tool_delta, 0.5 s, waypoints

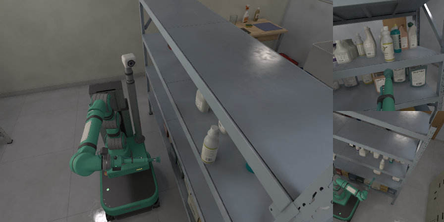R -38 731 489, 96 20 19, 20 -3 -98, 40. Camera 776, -1 67 74, 100 1 0

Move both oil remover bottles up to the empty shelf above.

R541515592507523484500
